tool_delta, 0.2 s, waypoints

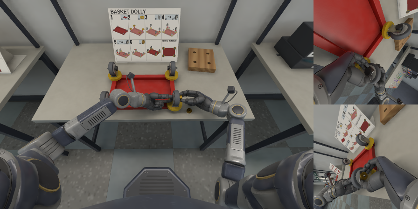R 123 513 367, -100 0 -3, -3 39 92, 28, tips 15 25 124, 24 68 125, 6 69 125, -10 40 64, -21 39 58. L 61 513 366, 100 0 4, 2 -91 -42, 28, tips 19 -25 124, 24 -68 125, 5 -68 125, -10 -43 56, -22 -42 51. Base. Head 0 57. Camera 599, 0 84 54, 100 0 0

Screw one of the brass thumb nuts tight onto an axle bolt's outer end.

R500500500500500501479t500508501i500493501m500491500r500500502l500500501 L500501501500500500491t495498500i500507501m501507500r500503510l501503509 B500500500 E501497
